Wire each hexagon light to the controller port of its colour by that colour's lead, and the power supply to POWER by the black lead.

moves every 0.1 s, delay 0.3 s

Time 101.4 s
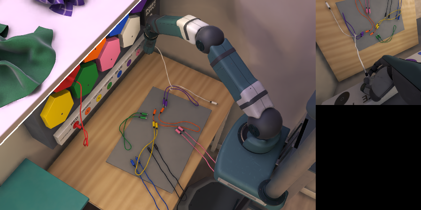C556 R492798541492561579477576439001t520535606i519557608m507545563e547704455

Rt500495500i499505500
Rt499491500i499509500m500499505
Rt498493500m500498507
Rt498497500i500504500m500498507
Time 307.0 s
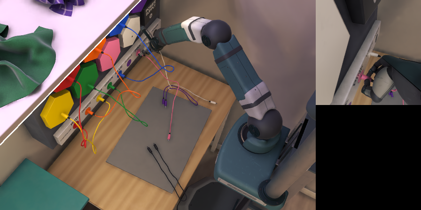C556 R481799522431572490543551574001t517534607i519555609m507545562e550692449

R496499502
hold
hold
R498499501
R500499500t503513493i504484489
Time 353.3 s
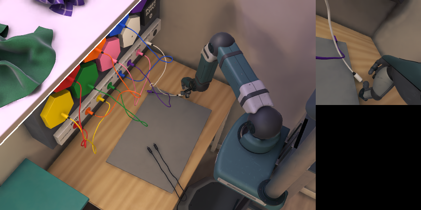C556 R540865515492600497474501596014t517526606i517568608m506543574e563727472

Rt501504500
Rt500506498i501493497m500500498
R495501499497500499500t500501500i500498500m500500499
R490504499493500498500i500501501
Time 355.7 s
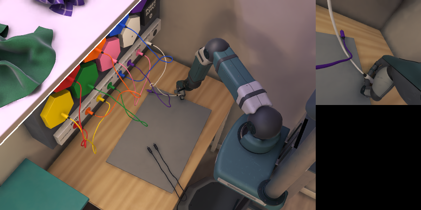C556 R534874514496598481474517595003t517533606i518560608m506543574e559734471

Rm500500497
Rt501502499i501497499m500500497
Rm500500497
Ri500498500m500500497
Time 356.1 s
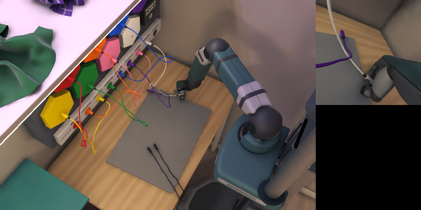C556 R534874514496598481474517595004t517532606i518558607m506543573e559734471

Rt500501500
hold
R500500500501496498500m500501499
R500500500503490496500
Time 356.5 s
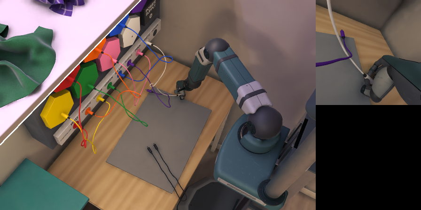C556 R534874514496598481474517595002t518533606i519557608m506543569e559734471

R499500500505483493500
R499500500506476490500
R499500500508472488500
R499500499510471487500
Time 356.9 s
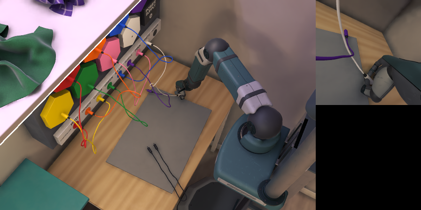C556 R534874514500599483468516593002t518533606i518558608m506544568e559734471

R499500499512471488500
R499500499513472488500
R500500499512477490500
R500500499509484493500
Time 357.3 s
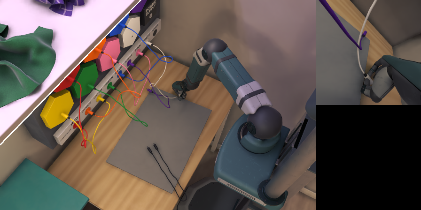C556 R535873515521598499437514576002t518534606i518558608m506544568e558734470

R500500500505491496500
R500500500502496498500
hold
hold
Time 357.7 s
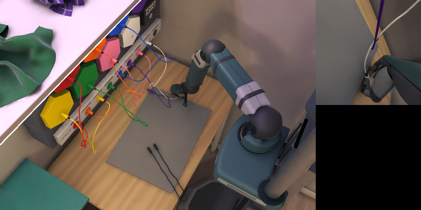C556 R535873516531592525416514552002t518534606i518558608m506544568e556735469

hold
R500494500t499501500i501496498
R502488499t499504499i501494497
R509478495500501500500t500507497i502491495m500500498
R516469491500502500500m500500497
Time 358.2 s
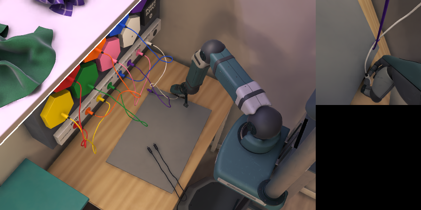C556 R535873516531591527415514550002t518534606i518558608m506544568e556735469

R520464489500503500500t501509496i502490495
R520463488500503500500t501511494i502488493m500500497
R519460488500501499500t501513493i502487492m500501498
R517457487501498497500t502515491i503485490m500501498
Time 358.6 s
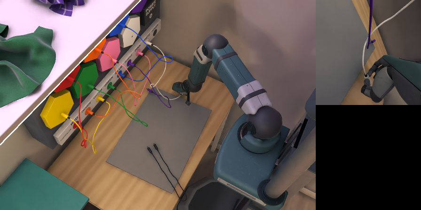C556 R537866514531591527415514551002t517533607i519557608m506544567e557725469

R511454487502492494500t502517490i503484489
R505452487502487491500t502519489i504482488
R498452487503481489500t502520488i504481487
R492453487503477487500
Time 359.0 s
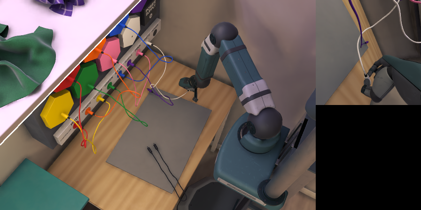C556 R545849509533591527417514553002t517533607i519557608m506545564e562707465

R489453487504474486500
R488453487504473486500
R488454487504474486500
R488454488505474487500
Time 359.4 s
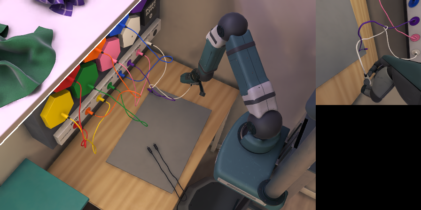C556 R547829503537584539409524534002t518533607i519556608m506545563e564688454

R488454488505474487500
R487454487505473487500
R488453487505473488500
R488453487505474488500
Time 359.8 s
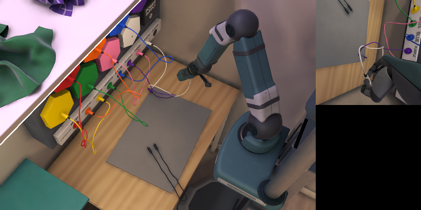C556 R541808498534574559409542500002t518533607i519556608m506545563e567672439

R489454487506474488500
R487454488506474489500
R482456492506474489500
R476460498505476490500
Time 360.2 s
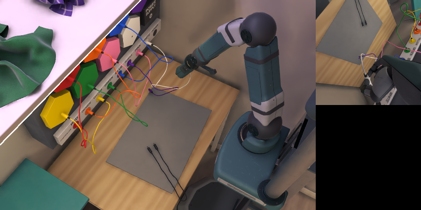C556 R535785492517562577427561468002t518533607i519556608m506545563e574661422

R465471508504480492500
R457482517503484495500
R453492523502490497500
R452499526501494499500
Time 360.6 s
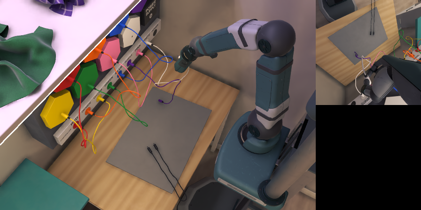C556 R526766489495553585454574451002t518533607i519556608m506545563e581656409

R453503526500496500500
R454504526500497500500t503521487i504481487
R454504526500498501500
R455504525501498501500
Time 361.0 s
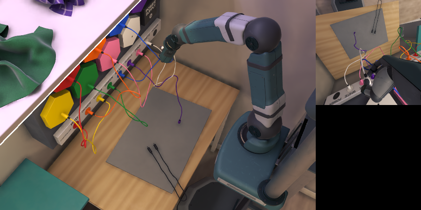C556 R507761498483551584467578446002t518533607i519556608m506545563e572660417

R463503520501498501500
R473502515
R486500508500499500500
hold
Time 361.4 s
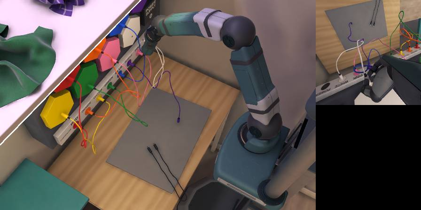C556 R489762508481552583469577445002t518533607i518556608m506545563e559670427

hold
R500500499501500501500
hold
hold
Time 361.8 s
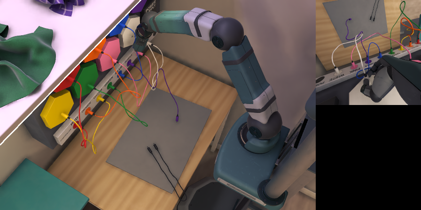C556 R480763513479552583470577444002t519533608i518556608m506545563e554674431

hold
hold
hold
hold
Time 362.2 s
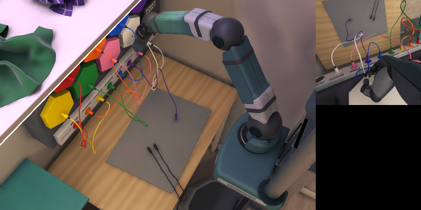C556 R480763513478551583470578445002t519533608i518556608m506545563e554674431

hold
hold
hold
hold
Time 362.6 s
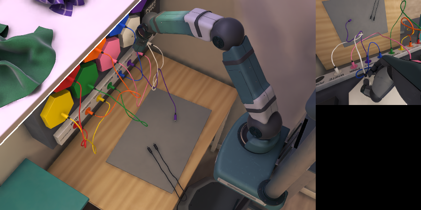C556 R480763513478551583470578445002t519533608i518556608m506545563e554674431

R498500501499498497500
R497500501498497496500
R496500501499498497500
R497501501
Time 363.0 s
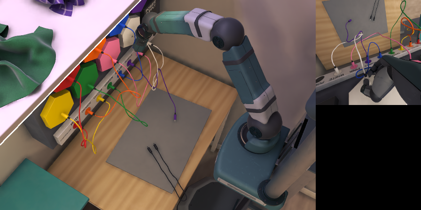C556 R480763513479551583470578445002t519533608i518556608m506545563e554674431

R498500501
R498500501500500500500
R498499502
R497499503
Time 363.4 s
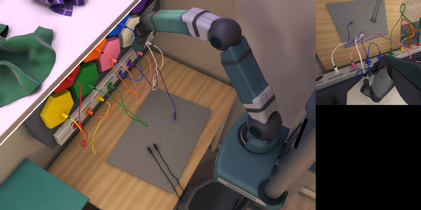C556 R478763514478553582475578443002t519533608i518556608m506545563e553676432

R497500502
R497501501
hold
R497499501
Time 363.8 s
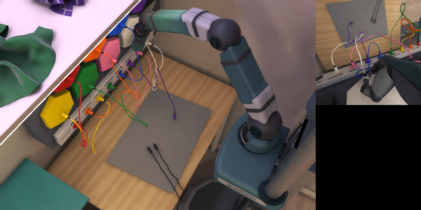C556 R478763514478553582475578442002t519533608i519556608m506545563e552676432

R496498501
R495497500
hold
R497498501500500500500
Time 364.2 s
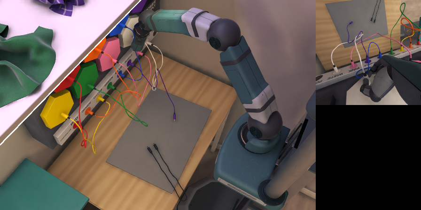C556 R477763514478553582475578442002t520533608i519556608m506545563e552677433

hold
hold
hold
hold
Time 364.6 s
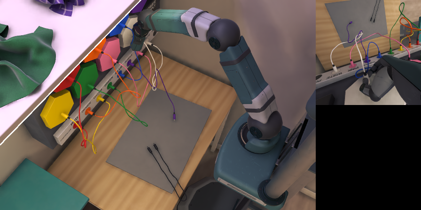C556 R477763514478554582475578442002t522534608i519556608m506545563e552677432

hold
R497499501500499499500
R497498501499498498500
R496498502
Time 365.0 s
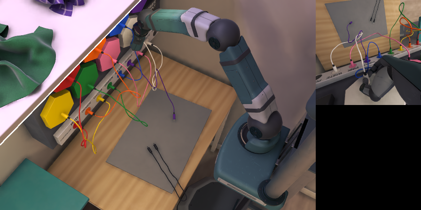C556 R476763514478554581475578442002t522534608i519556608m506545563e552677432

R495499502
R495499502
hold
hold
